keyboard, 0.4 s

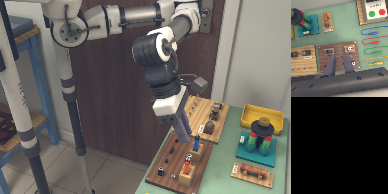R 95 483 542, 37 92 -14, -32 -1 -95, 21. Camera 606, 0 57 82, 100 0 0

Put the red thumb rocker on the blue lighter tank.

> d27 f13 w28 k2 e3 l5 x10
